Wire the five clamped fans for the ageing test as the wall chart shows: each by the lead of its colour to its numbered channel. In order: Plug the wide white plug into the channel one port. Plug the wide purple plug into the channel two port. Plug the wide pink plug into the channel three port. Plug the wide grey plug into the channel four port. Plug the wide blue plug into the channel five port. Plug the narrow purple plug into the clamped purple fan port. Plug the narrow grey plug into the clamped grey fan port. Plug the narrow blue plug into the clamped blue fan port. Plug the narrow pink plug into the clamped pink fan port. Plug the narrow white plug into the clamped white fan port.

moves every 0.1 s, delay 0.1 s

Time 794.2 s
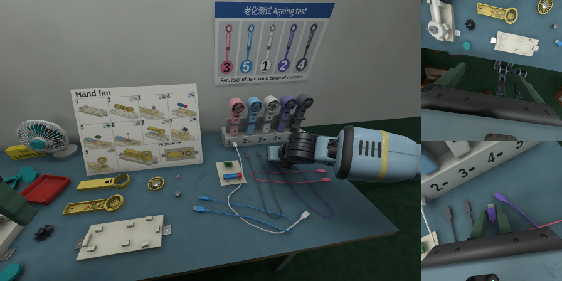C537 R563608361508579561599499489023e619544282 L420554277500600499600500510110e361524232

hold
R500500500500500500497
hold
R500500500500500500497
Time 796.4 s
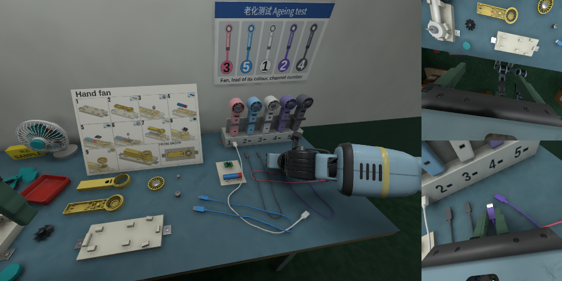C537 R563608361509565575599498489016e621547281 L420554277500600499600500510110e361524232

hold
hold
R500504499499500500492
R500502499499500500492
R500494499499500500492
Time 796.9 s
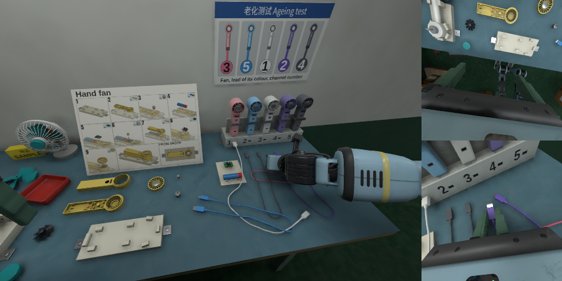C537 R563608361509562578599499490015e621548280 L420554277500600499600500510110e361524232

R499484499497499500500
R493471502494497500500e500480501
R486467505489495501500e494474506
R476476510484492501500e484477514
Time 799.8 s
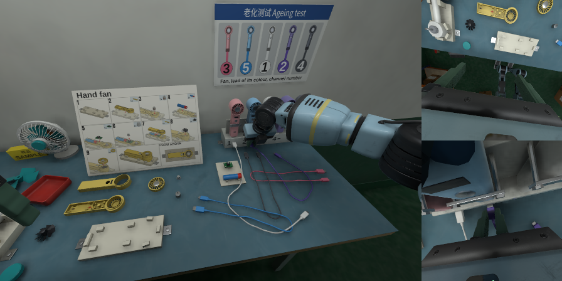C537 R544605380496592539599498515015e592543298 L420555277500600499600500510110e361524232

hold
hold
hold
hold
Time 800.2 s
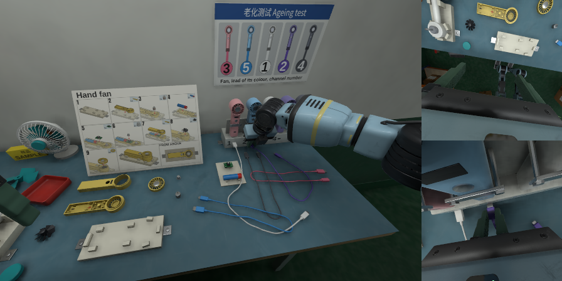C537 R544605379496592539599498515015e593543298 L420555277500600499600500510110e361524232

hold
R500499500
R500499500501500501500
hold
hold
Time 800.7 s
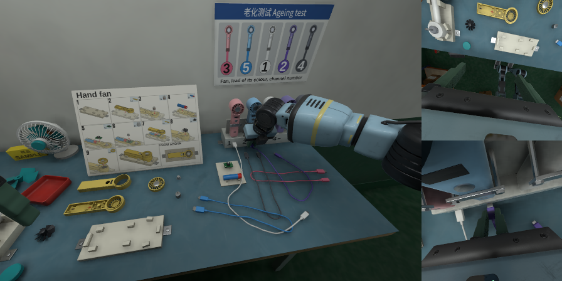C537 R544605379495592539599499515015e594543298 L420555277500600499600500510110e361524232

hold
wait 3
R500500502
R499500504
R499500505
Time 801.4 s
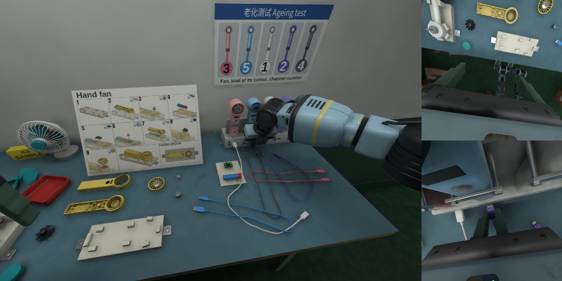C537 R544605380495592539599499515015e594543298 L420555277500600499600500510110e361524232

R499500506
R499500507
R499500509
R498500510
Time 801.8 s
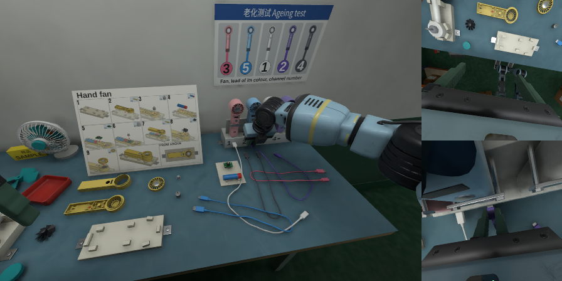C537 R543605381495592538599499515015e592543299 L420555277500600499600500510110e361524232

R498500511
R500501501500500500500
R500500501501500500500
hold
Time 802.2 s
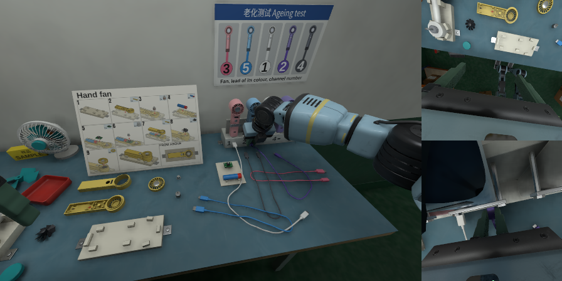C537 R543605382495592538599499515015e590544299 L420555277500600499600500510110e361524232

R499500501501500500500
hold
hold
R499500501500500500515
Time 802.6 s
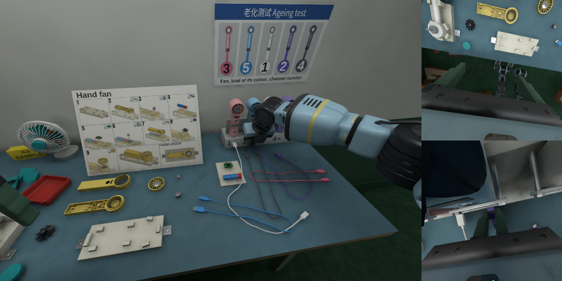C537 R543605382496592539599498515015e591544299 L420555277500600499600500510110e361524232

R499500502501500500500
R500500501
hold
hold
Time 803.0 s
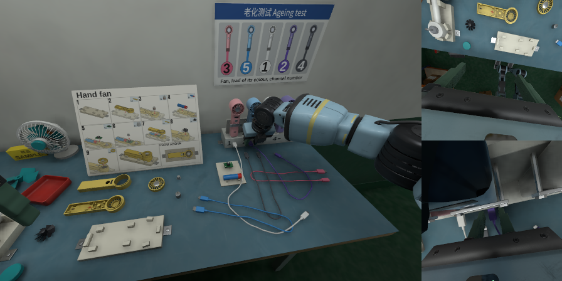C537 R543605382496592540599498515030e591544299 L420555277500600499600500510110e361524232

R500494497500501500500
R501485493500503500500
R506475488501508500500
R514469482502513500500
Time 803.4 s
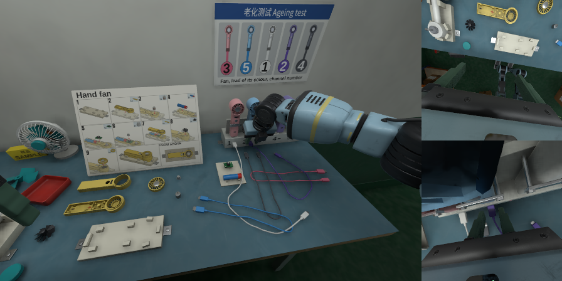C537 R544601380497592540599498511030e593542298 L420555277500600499600500510110e361524232

R522473480503519500500
R529483481504524500500e522487489
R533493483504527500500e518489490
R534497484503527499500
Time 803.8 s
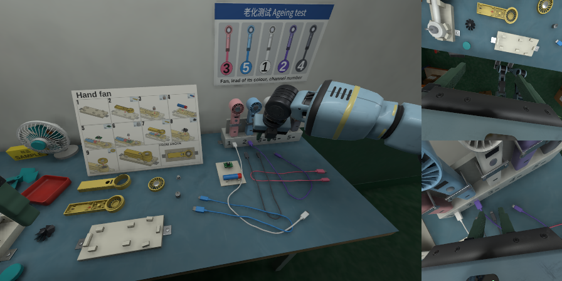C537 R554591372510589544598498481030e602535294 L420555277500600499600500510110e361524232

R535499484503527499500
R535501483503527498500
R534499484503527498500
R534499483503527497500
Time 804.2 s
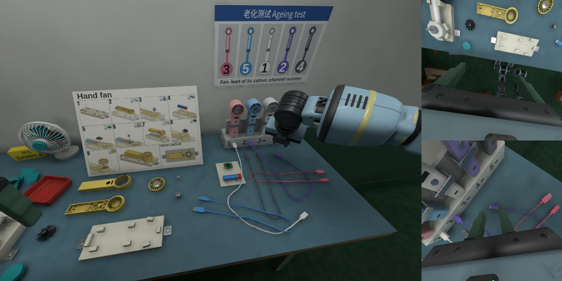C537 R569591365529586541583499444030e608535290 L420556277500600499600500510110e361524232

R534499482502527497500e507497496
R534499482502527497500
R533499482502527497500
R534498482502527496500
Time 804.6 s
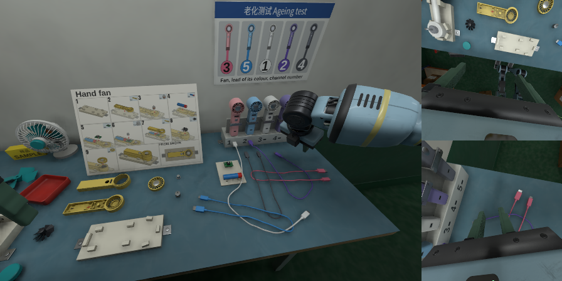C537 R583589357547583529554499416030e612533287 L420554277500600499600500510110e361524232

R533502482501527496500
R530505483501526496500e502503499
R524510486501523497500e500503500
R518516489500520497500
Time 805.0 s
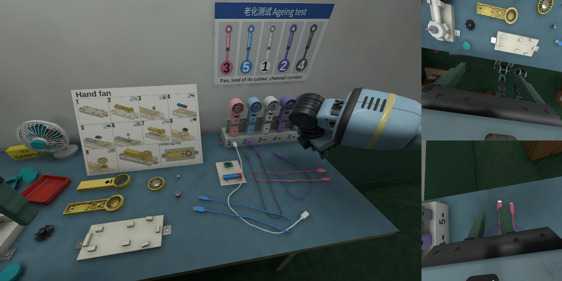C537 R597591350560580511518500402030e614535286 L420555277500600499600500510110e361524232

R511520492500515498500
R505520495500509499500
R501512499500505499500
hold
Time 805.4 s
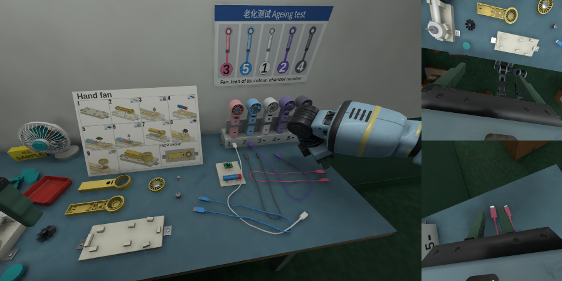C537 R601600347562578499498500400030e613540287 L420556277500600499600500510110e361524232

hold
hold
R504507500e504507499 Le501505503
R507514501
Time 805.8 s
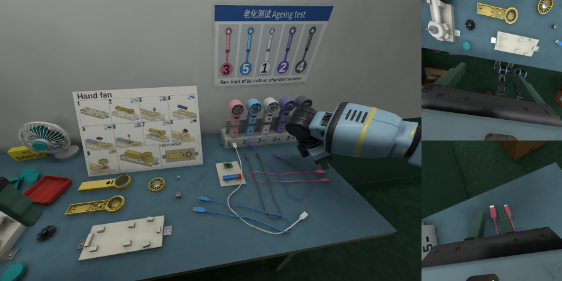C537 R601600347563578498497500400030e612540288 L420556277500600499600500510110e361524232

R508519501500499500500
R505518501
R503519500
R501513500
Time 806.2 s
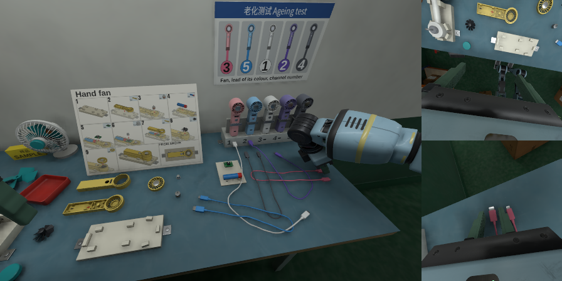C537 R604606347563578499498500400030e613543287 L420554277500600499600500510110e361524232

R500507500
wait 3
R498502500
R497502501
R496502501500499501500
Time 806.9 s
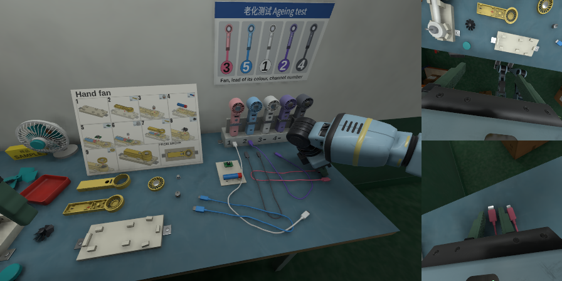C537 R604608347563577499498500400030e613545287 L420554277500600499600500510110e361524232

hold
hold
hold
R498502500500500501470
hold
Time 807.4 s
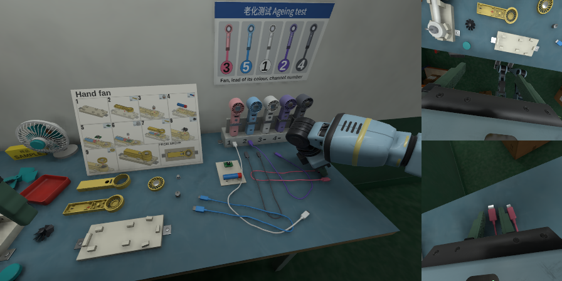C537 R604608347563577499499500400030e612545288 L420554277500600499600500510110e361524232

hold
hold
R499500501
R499491501500499501500
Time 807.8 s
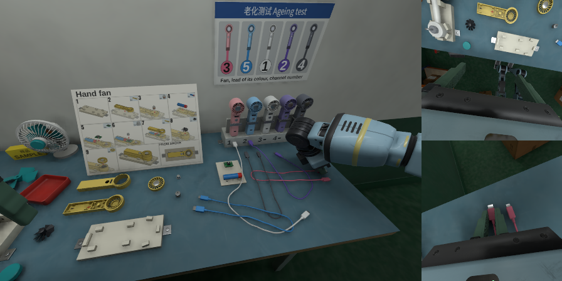C537 R603608347563578499499500400015e613545288 L420554277500600499600500510110e361524232

R499478502501497500500
R499463501501495500500e507482495
R497454502500492500500e507477494
R492451506499485500500e506475493
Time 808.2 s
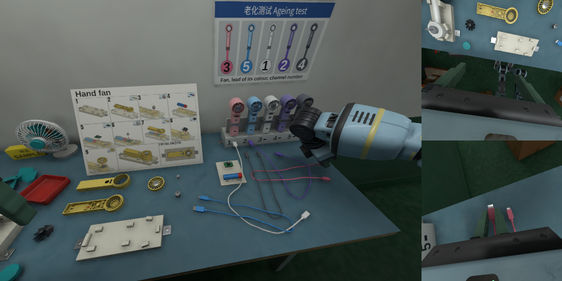C537 R603597347563578503505501400015e614540286 L420554277500600499600500510110e361523232

R486454510499479500500
R481466513500475500500
R477480515500472500500
R475489517500471500500
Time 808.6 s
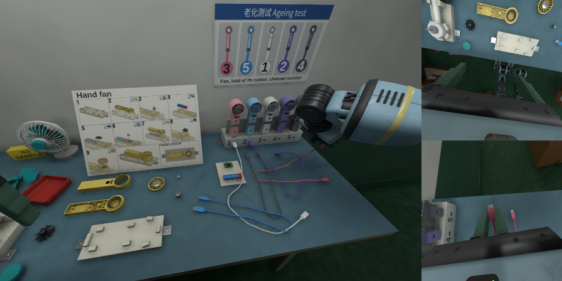C537 R596581352558578522536499407015e617533284 L420555277500600499600500510110e361524232

R474495517500472500500e502495497
R473499516500472500500e501495498
R473500516499472500500
R473499516499471501500
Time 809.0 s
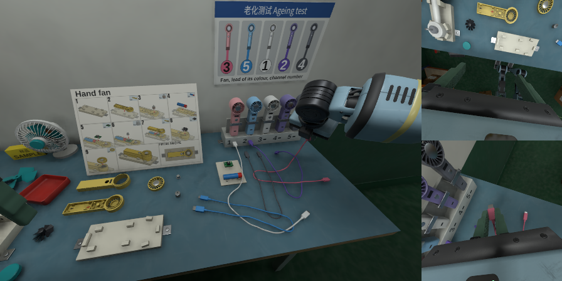C537 R585578359544578543571498430015e617529283 L420554277500600499600500510110e361524232

R472500515500471501500
R472502515500472501500
R472505515500472500500
R473510515500471500500e500505501
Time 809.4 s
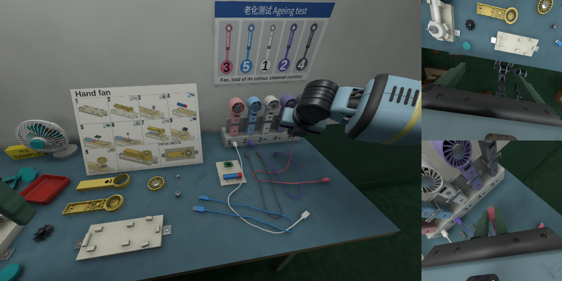C537 R573579366522580556594498466015e618531282 L420554277500600499600500510110e361524232

R474516515500472500500e499506502
R480529515500476501500e497511504
R486541515500481501500
R493542514500487500500
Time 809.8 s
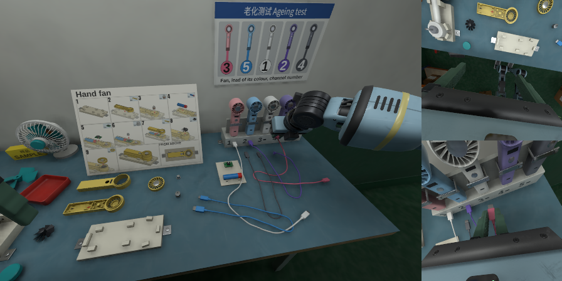C537 R563589373499580560600498503015e617534284 L420554277500600499600500510110e361524232

R497537512500493500500
R498525512500496500500
R498515512
R499506508
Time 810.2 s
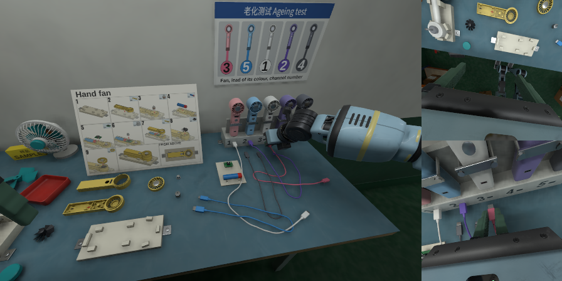C537 R561602378493580559599498514015e614542287 L420554277500600499600500510110e361524232

hold
hold
hold
hold
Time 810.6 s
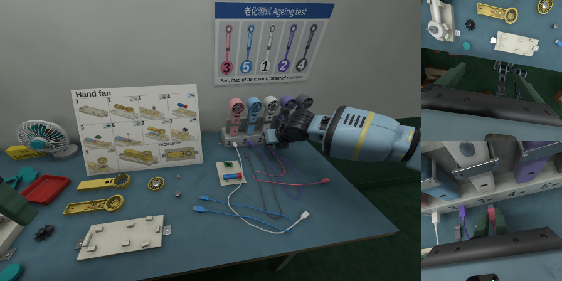C537 R561603379493580559599498514015e612543288 L420554277500600499600500510110e361524232

hold
R501500501
R501500503
R501501504501500500500
R501501505
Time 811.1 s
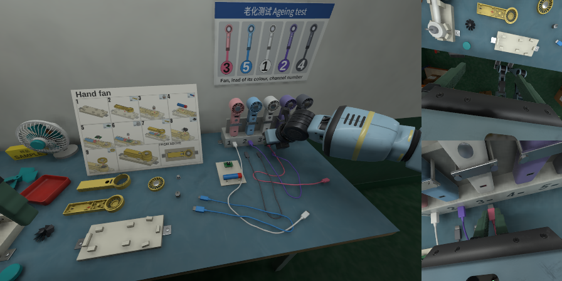C537 R561603380493580559599498514015e612543288 L420554277500600499600500510110e361524232

R500500506
R499500506
R499500505
R499500505
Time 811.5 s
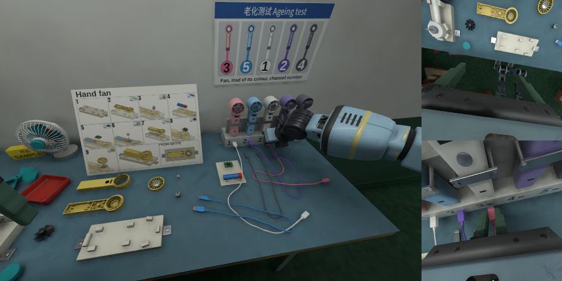C537 R561603382493580560599498514015e611543289 L420554277500600499600500510110e361524232

R499500506
R500501508
R500501509
R500501510
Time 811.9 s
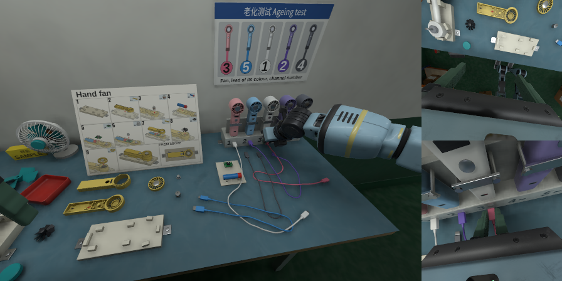C537 R561603384493580560599498514015e609544290 L420554277500600499600500510110e361524233

R500501511
R500501510e494498504
R501501501501500500500e501501500
hold
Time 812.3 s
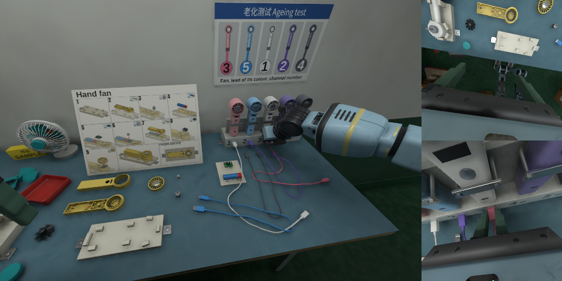C537 R560603385493581559599498515015e608543291 L420554277500600499600500510110e361524233

hold
hold
R500501502
hold
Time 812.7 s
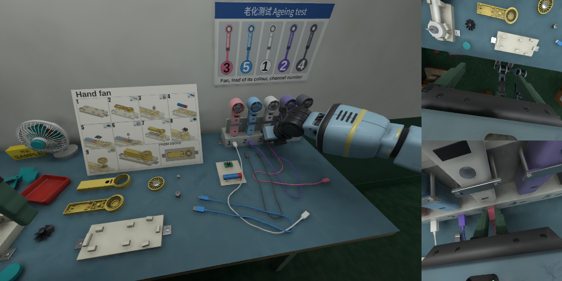C537 R561603385492580560599498515015e609544290 L420554277500600499600500510110e361524232

R500501501
hold
hold
hold
R500500500
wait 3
R500500500500500500515
hold
hold
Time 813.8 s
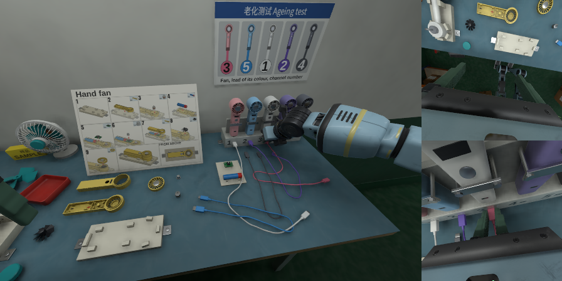C537 R561603385492580560599498515016e609544290 L420554277500600499600500510110e361524232

hold
R500499500
R501492495
R500484488
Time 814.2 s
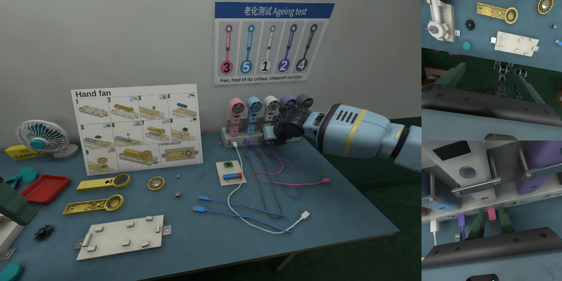C537 R561603384493580560599498515030e609544290 L420554277500600499600500510110e361524232

R493477478
R484476471500501500500
R471484470501502500500
R461496474e491493506
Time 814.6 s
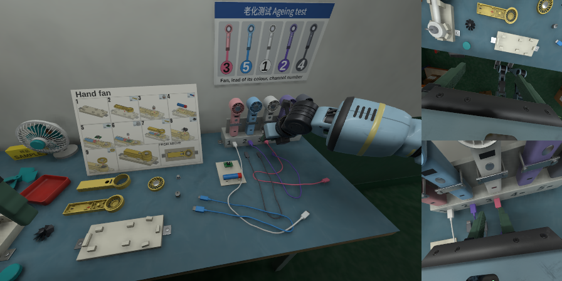C537 R556593375493579560599498514030e613540287 L420554277500600499600500510110e361524232

R460505479500501500500
R467510484500502500500
R478514490
R488515495
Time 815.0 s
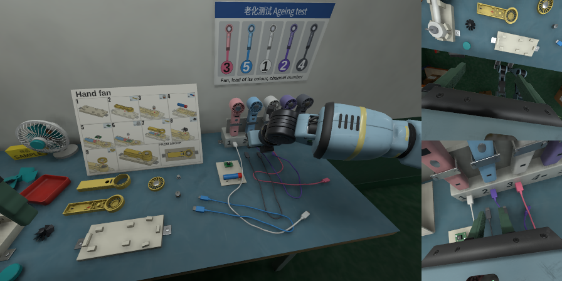C537 R541596366494579561599498511030e609539290 L420554277500600499600500510110e361524232

R496510498
hold
hold
hold
R498507503
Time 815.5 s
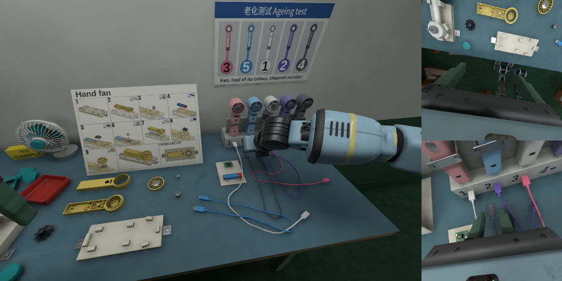C537 R539599366494579561599498511030e607541291 L420554277500600499600500510110e361524232

R497513507
R497518507500501500500
R498519504
R499517501
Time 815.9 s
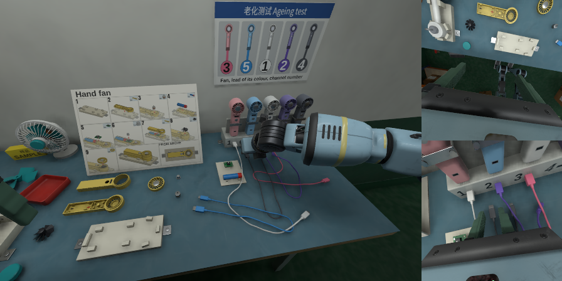C537 R538604368495579561599498511030e604544292 L420554277500600499600500510110e361524232

R500512500e498503501
hold
R500501501
hold
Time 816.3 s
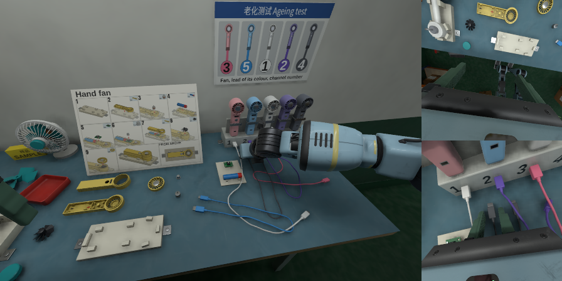C537 R538609368495579561599498510030e603546293 L420554277500600499600500510110e361524232

hold
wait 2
R500501500500500500470
hold
hold
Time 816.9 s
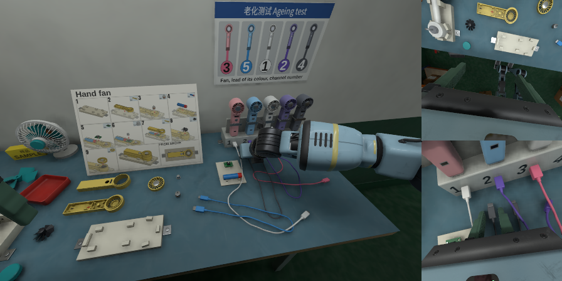C537 R538609368495579561599499511021e603546293 L420554277500600499600500510110e361524232

hold
R501495500
R501485500
R501472501
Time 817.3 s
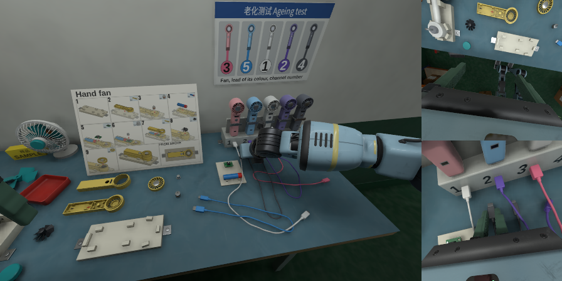C537 R538608368495579561599498510015e603546293 L420554277500600499600500510110e361524232

R504461501
R515460502500499500500e513479492
R532469503e523483485
R545481504500499500500e529490480
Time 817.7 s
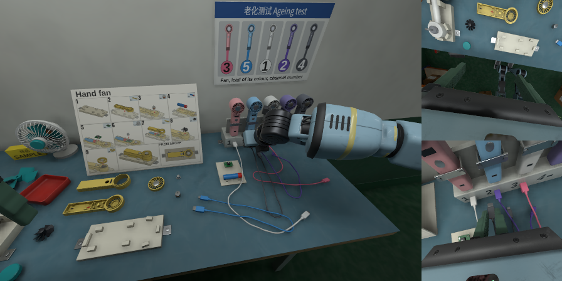C537 R541594368495579561599498511015e607539291 L420554277500600499600500510110e361524232

R550491505500499500500
R552498505500499500500
R552500506500498500500
R549506507
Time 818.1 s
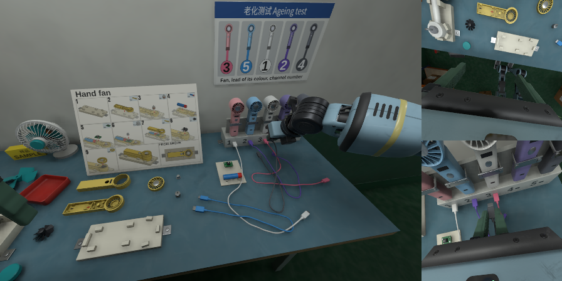C537 R561589370494579561599499512015e619537282 L420554277500600499600500510110e361524232

R543516510e513506487
R529525513e503507497
R512528515
R501525515
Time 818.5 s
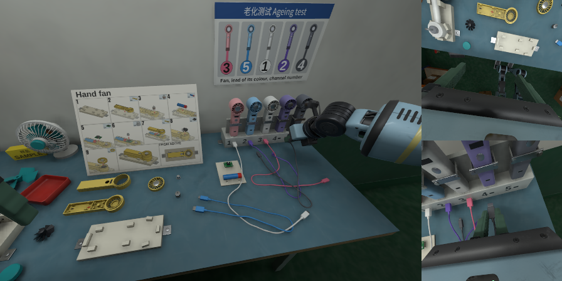C537 R579595374493579561599499514015e625540277 L420554277500600499600500510110e361524232

R498515516
R498506512
hold
hold
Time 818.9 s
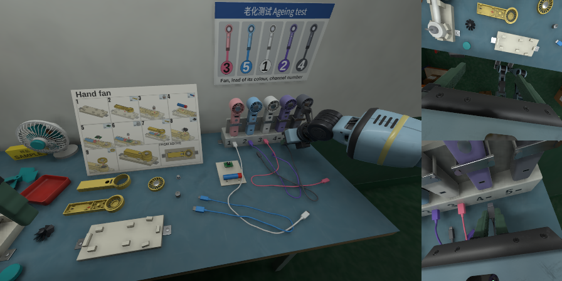C537 R579603380493579561599499514015e620544281 L420554277500600499600500510110e361524232

R500500500500499500500
hold
hold
hold
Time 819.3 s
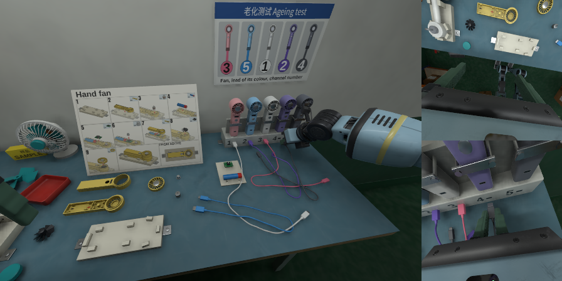C537 R579603381492579561599499515015e620544281 L420554277500600499600500510110e361524232

R500500501
R500501503
R499502504
R499503505
R499502505
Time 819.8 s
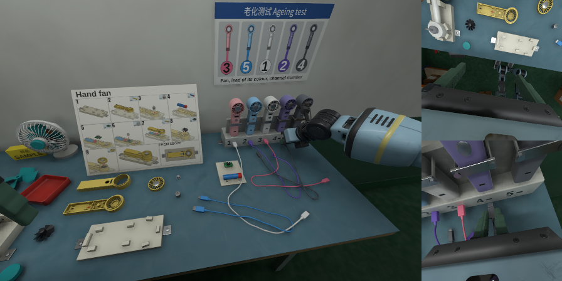C537 R579603382492579561599499515015e620544282 L420554277500600499600500510110e361524232

R499501505
R499500505
R499500505
R499500505
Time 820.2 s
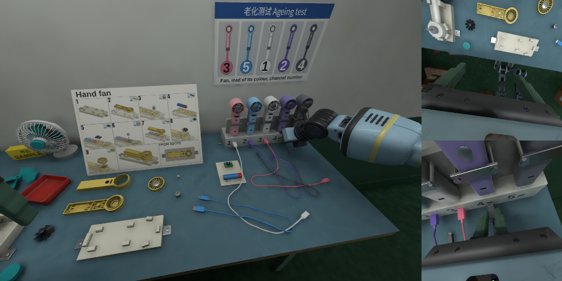C537 R578604384492579561599498515015e618544283 L420554277500600499600500510110e361524232

R499501506
R499501507
R499501508
R499501509
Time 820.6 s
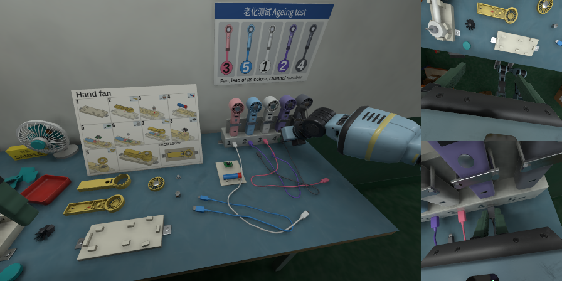C537 R578604386492580560599499515015e616545285 L420554277500600499600500510110e361524233

R499501510
R499501510
R500501501500500500500
R500501501501500500500
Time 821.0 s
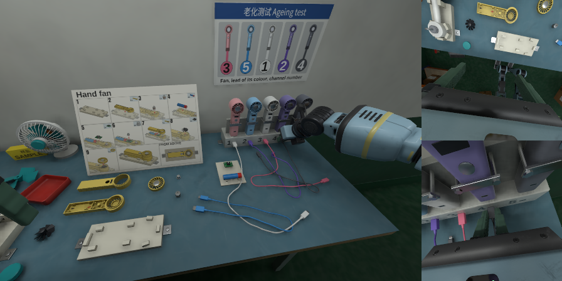C537 R578604387492580559599499515015e615545286 L420554277500600499600500510110e361524233

hold
hold
hold
hold
